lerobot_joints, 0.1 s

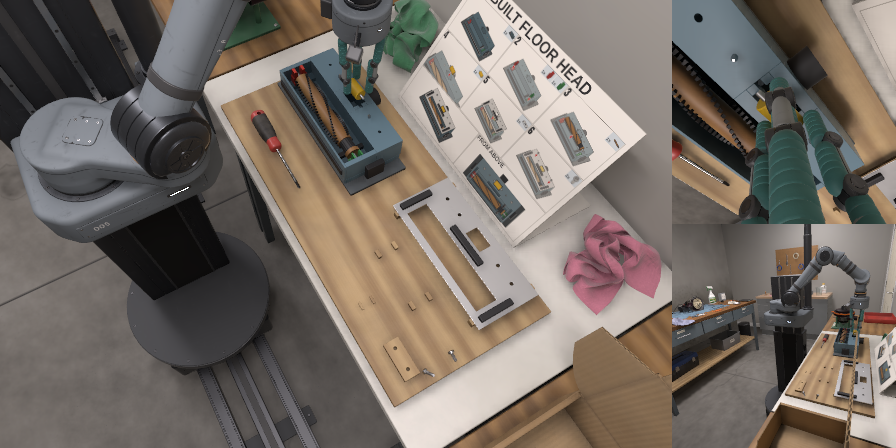R joints -53 -52 34 95 -16 59 -97, 59 504 120, 0 0 -100, -8 100 0, 33. Torso joints 791. Base. Camera 652 127 894, -39 22 -89, 49 87 0
{"j1.pos": -52.6, "j2.pos": -51.5, "j3.pos": 34.1, "j4.pos": 95.4, "j5.pos": -15.6, "j6.pos": 59.2, "j7.pos": -96.6, "grip.pos": 26, "t1.pos": 790.8, "forward.pos": 0.0, "left.pos": 0.0, "turn_left.pos": 0.0}

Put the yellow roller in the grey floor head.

{"j1.pos": -52.6, "j2.pos": -51.9, "j3.pos": 34.6, "j4.pos": 96.0, "j5.pos": -15.7, "j6.pos": 57.8, "j7.pos": -93.3, "grip.pos": 19, "t1.pos": 790.8, "forward.pos": -0.1, "left.pos": 0.0, "turn_left.pos": 0.0}
